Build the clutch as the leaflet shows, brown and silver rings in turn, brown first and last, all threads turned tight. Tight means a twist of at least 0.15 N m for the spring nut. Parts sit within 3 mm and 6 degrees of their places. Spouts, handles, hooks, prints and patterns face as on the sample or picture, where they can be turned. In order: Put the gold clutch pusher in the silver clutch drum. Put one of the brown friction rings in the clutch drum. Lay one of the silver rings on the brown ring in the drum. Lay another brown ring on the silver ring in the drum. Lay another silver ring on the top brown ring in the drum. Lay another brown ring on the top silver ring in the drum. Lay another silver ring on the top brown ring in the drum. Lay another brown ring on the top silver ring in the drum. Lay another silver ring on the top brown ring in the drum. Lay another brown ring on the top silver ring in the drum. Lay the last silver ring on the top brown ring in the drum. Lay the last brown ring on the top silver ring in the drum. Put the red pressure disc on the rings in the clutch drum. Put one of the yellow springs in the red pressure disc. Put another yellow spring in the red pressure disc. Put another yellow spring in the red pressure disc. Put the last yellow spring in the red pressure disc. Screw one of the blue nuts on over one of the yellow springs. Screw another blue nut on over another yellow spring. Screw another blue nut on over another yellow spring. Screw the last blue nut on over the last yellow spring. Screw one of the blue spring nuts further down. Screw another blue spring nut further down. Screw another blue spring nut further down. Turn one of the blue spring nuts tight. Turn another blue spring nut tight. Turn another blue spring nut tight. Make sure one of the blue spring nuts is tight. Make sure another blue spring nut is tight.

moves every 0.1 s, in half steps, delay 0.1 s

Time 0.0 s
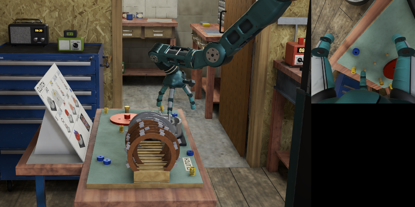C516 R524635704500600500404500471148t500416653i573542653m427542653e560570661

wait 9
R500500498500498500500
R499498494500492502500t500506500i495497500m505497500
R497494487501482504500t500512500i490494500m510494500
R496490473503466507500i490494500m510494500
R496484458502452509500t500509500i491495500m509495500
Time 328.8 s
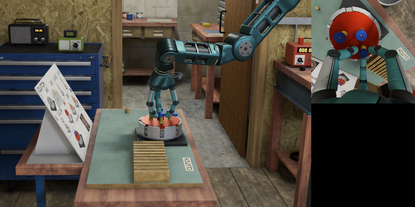C516 R509619636500600500523500403029t500477653i519511652m480512653e575560641

Ri501500501
R500500498
R505500487
R511500476
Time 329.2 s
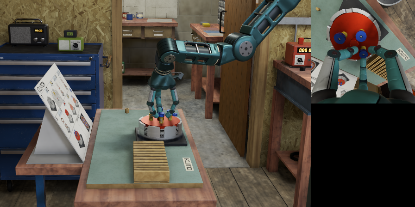C516 R509619636500600500523499403030t500477653i520511653m480512653e575561641

R519500479
R522500492
R520502512t500506498
R509502526t500507498
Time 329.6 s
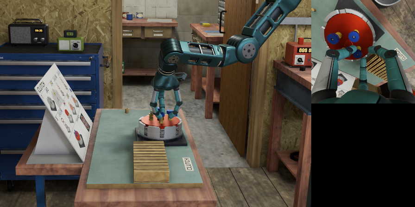C516 R513619633500600500523500403032t500473654i520511653m480512653e578562640

R496502530
R484500525t500501500
R484500527t500499501m504498499
R484500527m506497498
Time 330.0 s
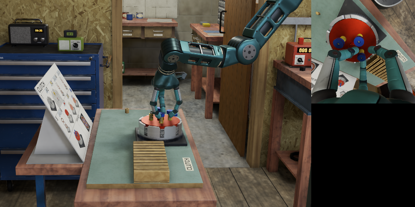C516 R512619638500600499523499403032t500478652i520511653m475515654e578564643

R479500514m508496497
R473500494t500499500m509495497
R478500479m505497498
R487500475m500500501
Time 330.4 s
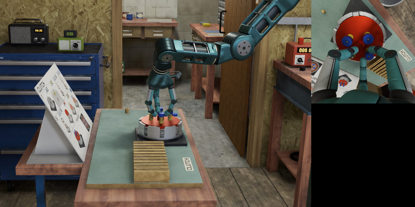C516 R507620640501600500523499403029t500477653i521512653m482511652e574560643

R486500470i498499499m498501501
R483500472i495497498
R497500475
R517500477i492495497
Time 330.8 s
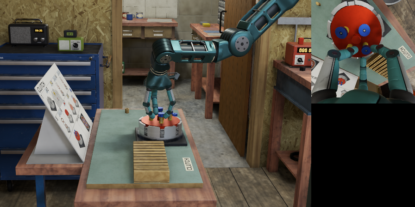C516 R506620634501600500523500403033t500477653i524514654m481511652e571557640

R529500490
R528498504i499500500
R519500516
R506502522t500505498i502501501
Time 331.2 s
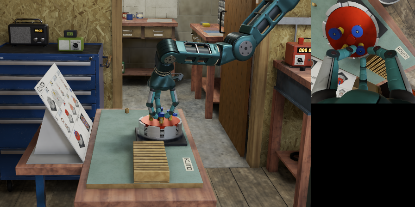C516 R510619633500600500523500403031t500473654i518511652m480511652e575560640

R497500516t500505498
R496500507t500502499
Rt500499500
Rt500499501
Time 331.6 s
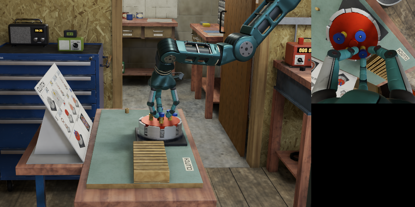C516 R510619636500600500523499403028t500478652i520511653m480511652e575561641

hold
R502494500
R502486502
R502474511
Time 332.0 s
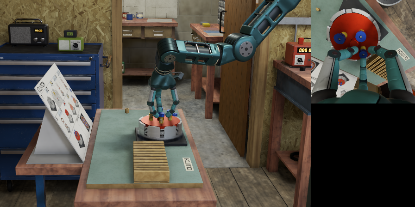C516 R510619636500600500523499403029t500477653i520511653m480511652e575561642

R503464525t500498500i502501500m498501500
R506462548500502500500
R511468572500504500500i502501500m498501500
R519486594500506500500
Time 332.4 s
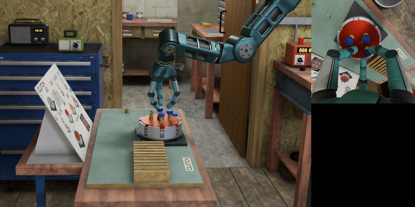C516 R511612643500600500522500402032t500475653i521512653m479512652e577562644

R521500606500506498500
R522514611500504498500
R522518611500504498500
R524522611502506500500
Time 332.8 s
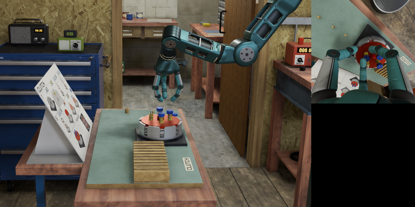C516 R515612665501600499519499402033t500475653i522513653m478512652e581567654

R524524611
R526528612502504500500
R526530610500504500500
R523536603500504500500
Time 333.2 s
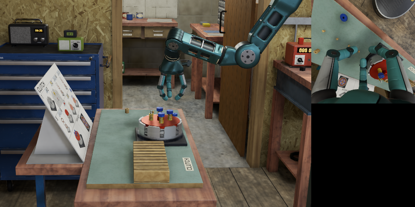C516 R520618688501600500515499401034t500475653i522513653m478513652e586571664

R523546595502504502500
R518550579502504502500
R515550563
R510540541502502500500
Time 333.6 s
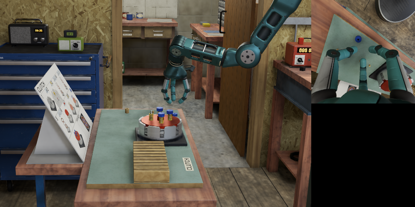C516 R524627706500600499513499401034t500475653i522513653m478513652e590572671

R505528524
R502514511
hold
hold
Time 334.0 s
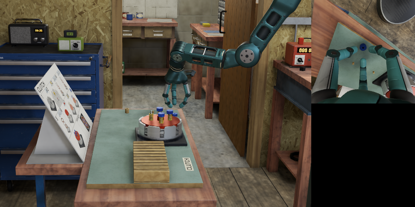C516 R525632711500600500512500401034t500475653i522513653m478513652e590572673

hold
R498504500
R496512499
R496524499
R496532499
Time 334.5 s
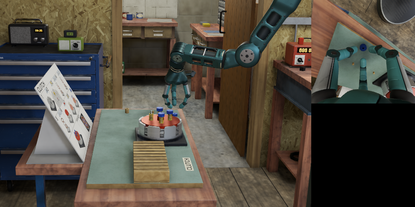C516 R525633711500600500512500401034t500475653i522513653m478513652e590572673

R498534500
R498532498t500504500i497498500m502499500
R500524498t500506500i495497500m504497500
R500516500t500506500
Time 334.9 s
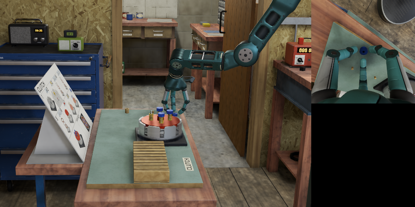C516 R525640711500600500512500401033t500475653i521512653m479512652e589571674

Rt500506500i495497500m504497500
Rt500506500i495497500m504497500
Rt500506500i495497500m504497500
Rt500502499i498499499m501499500
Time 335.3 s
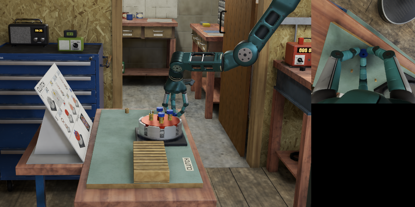C516 R525642711500600500512500401021t500482653i516509653m483510653e588571674

Rt500505497i493496496m506497497
Rt500509495i488493493m511494494
Rt500513494i485491492m514492492
Rt500512494
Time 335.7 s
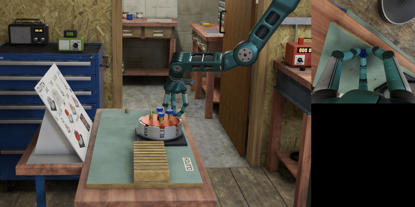C516 R525642711500600500512500401018t500484653i515509653m484509652e588571674

hold
R500492500i486492492
R500484498
R496468491500498500500
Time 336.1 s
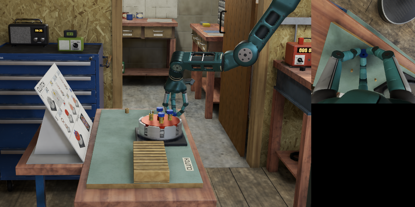C516 R525641711500600500512500401017t500484652i515509652m485509652e589571674

R488454479498492498500
R474444458499484496500
R464442439499474496500
R454446419497466493500
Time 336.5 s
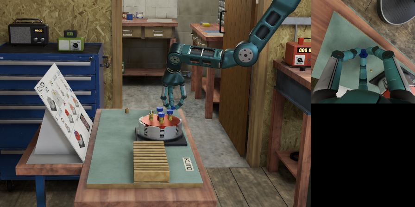C516 R521631705502600500520499402017t500484652i515509652m485509652e588571672

R448452407497462493500
R446458399499458496500
R449460393498456498500
R455460392498456500500
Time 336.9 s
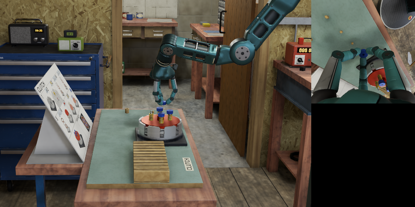C516 R511622685506600500546497411017t500484652i515509652m485509652e582568666

R459458391498456502500
R466464389497454504500
R471468386497452505500
R479482394497456505500
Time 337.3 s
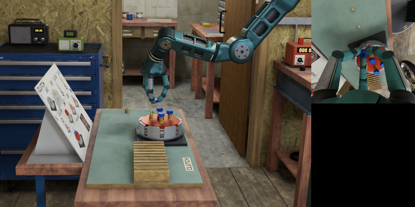C516 R503614662504600501572497431017t500484652i515509652m485509652e578566657

R487494405496460507500
R494506433499470506500
R498512459499482504500
R500508482500492502500
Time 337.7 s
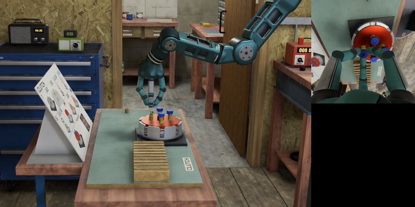C516 R500613645500600501588500452017t500484652i515509652m485509652e579566650

hold
hold
R500502502498500500500
hold
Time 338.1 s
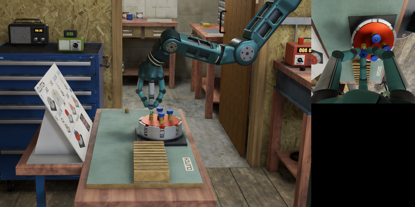C516 R500614644500600500589501454017t500484652i515509652m485509652e580566650

R502500500
hold
hold
hold
R500504500
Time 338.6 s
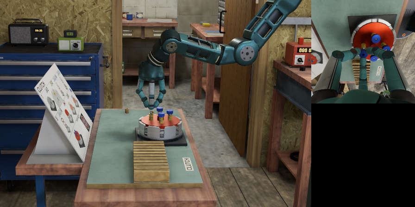C516 R500614644500600500589500454017t500484652i515509652m485509652e580566650

R500508502
R500512502
R500510502
R500510500
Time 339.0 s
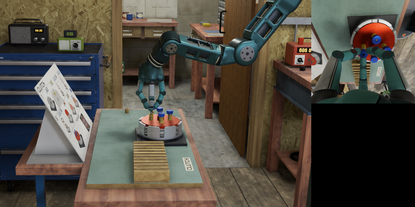C516 R500616644500600500589500454017t500484652i515509652m485509652e580566650

R500510500
R502512500
R500510500
R500506500
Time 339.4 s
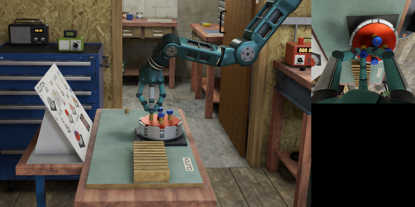C516 R500618644500600500589500454017t500484652i515509652m485509652e580566650

hold
hold
R500500502500530500500
R500500500500558500500t500510495m514493492
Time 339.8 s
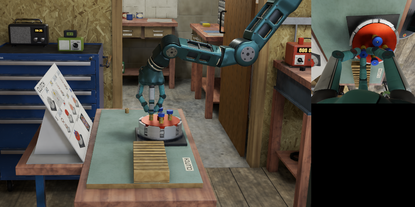C516 R500618644500600500588500452017t500484652i515509652m484509652e580566650

R500500500502572500500t500509496i488494494m512494493
R500500500502568500500t500505498i492496497m508496497
R500498500500544500500t500502499i497499499m503499499
Rt500499500i501500500m499500500
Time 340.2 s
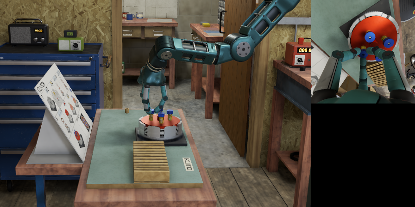C516 R500618644499600500556501417018t500484653i515509653m484509652e575562647

R500502500m499501500
R501504496500498498500t500499500i501501500m498501500
R507504487t500498500i502501500m498501500
R516502481500502500500t500494500i504502500m496502500
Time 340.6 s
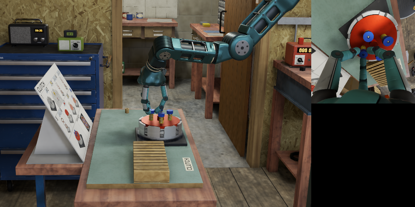C516 R501619644500600500554500416022t500482653i517510653m482510652e574561646

R524502485t500495499m498501500
R525502497
R515502515t500503498
R502502529t500505498
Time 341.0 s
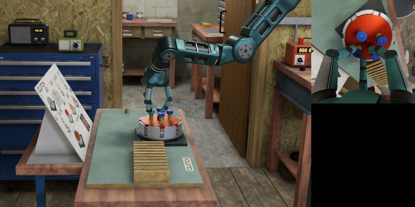C516 R504619642500600500553500415033t500472653i520512653m480511652e577563645

R486500528
R479500520
R477500520t500501501
R479502520m505497498
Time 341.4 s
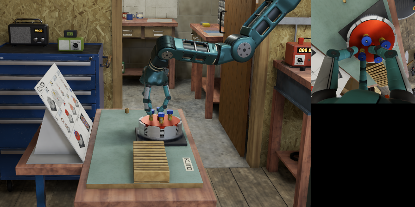C516 R502619646500600500554500416034t500476652i520512653m475514654e576563647

R476502505m507496498
R475500484
R483498472
R494498472m500500499
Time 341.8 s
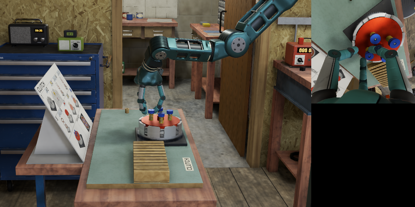C516 R497619646501600500553500415031t500477653i522513653m481511652e571558647

R496500471i496498498m499501500
R494500470i493496498
R508500473i492495497
R524500485i491495497
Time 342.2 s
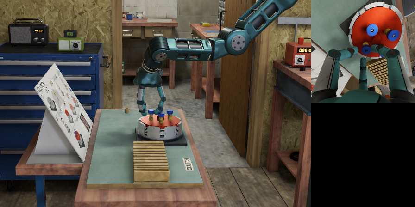C516 R497619641500600500554500416033t500477653i525514654m481511652e570556644

R531500500
R528500512i499500500
R530502514i502501501
R530502510t500505498
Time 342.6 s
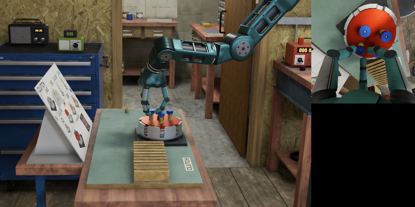C516 R502619641499600500554501416030t500472654i518510652m481511652e574561645

R517502518t500506497
R501502527t500507497
R484500525
R477500520t500500501
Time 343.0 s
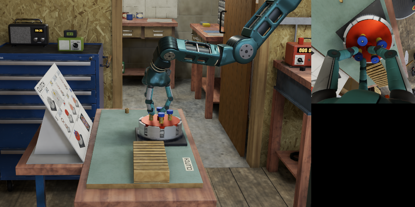C516 R504619645500600500554500416030t500478652i520511652m478513653e577564647

R477500522t500498501
R479500520m505497499
R476500505m506496498
R475500484m507496498
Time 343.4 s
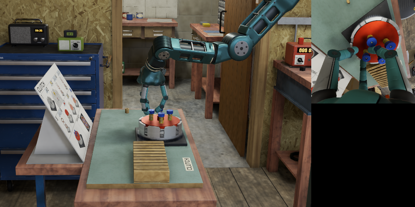C516 R499619648500600500554500416032t500477652i520511652m476514654e574561648

R485500472
R496500471m501500500
R494500468m499501500
R492500472i494497498
